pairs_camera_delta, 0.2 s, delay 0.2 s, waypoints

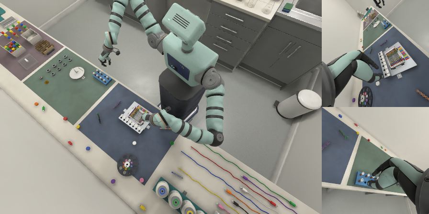R -380 -301 1021, 2 38 92, -89 43 -16, 8, tips 12 24 105, 13 53 105, 5 36 63. L -71 81 848, 2 38 93, 94 31 -15, 8, tips 13 -25 105, 13 -54 105, 6 -36 63. Base. Camera 1012, -2 -38 -92

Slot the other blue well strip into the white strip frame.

R: position x=+0 y=+0 z=+0 rotation rx=+0.1 ry=-0.3 rz=+0.1 grip=+1 thumb thumb_x=+0 thumb_y=+1 thumb_z=+0 index index_x=+0 index_y=+0 index_z=+0 middle middle_x=+0 middle_y=+0 middle_z=-1 | L: position x=+18 y=+33 z=-14 rotation rx=-0.5 ry=-6.4 rz=-16.4 grip=+1 thumb thumb_x=+0 thumb_y=+1 thumb_z=+0 index index_x=+0 index_y=+0 index_z=+0 middle middle_x=+0 middle_y=+0 middle_z=-1 | base forward=+0 left=+0 turn_left=+0.0
